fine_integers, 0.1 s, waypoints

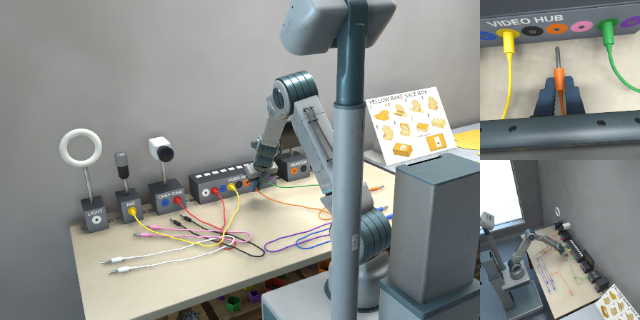R 662 -18 55, 50 0 -87, 1 -100 0, 12. Base. Camera -633 593 703, 86 -37 -35, -41 -91 -6
66155,-1760,5530,30355,107,8056,1227,0,0,0

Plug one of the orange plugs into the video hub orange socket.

66602,-1744,5130,30349,62,8092,0,-2,0,1
